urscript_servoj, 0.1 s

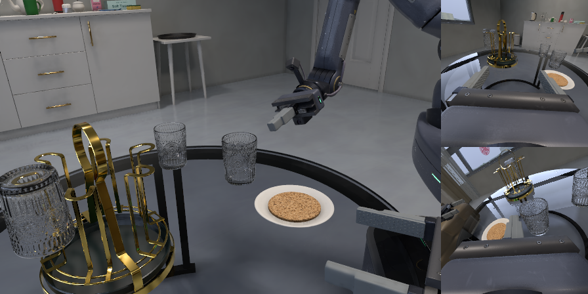R joints 1 48 -11 121 110 61 22, 481 -43 127, 50 83 -25, 77 -56 -30, 0. L joints 68 39 -2 128 89 80 -7, 363 354 132, 93 -37 -7, -37 -93 -3, 110. Torso joints 175. Camera 432 692 387, 21 -90 -39, -98 -21 -4
servoj([0.0214, 0.8437, -0.1869, 2.1051, 1.9285, 1.0707, 0.3829]) # right
rq_move(255) # right
servoj([1.1946, 0.6756, -0.0325, 2.2394, 1.5462, 1.3989, -0.1273]) # left
rq_move(0) # left
set_torso([0.175])

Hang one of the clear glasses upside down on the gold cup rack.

servoj([0.0260, 0.8784, -0.2608, 2.0409, 1.8493, 1.0795, 0.2994]) # right
rq_move(162) # right
servoj([1.1945, 0.6744, -0.0325, 2.2400, 1.5464, 1.3988, -0.1268]) # left
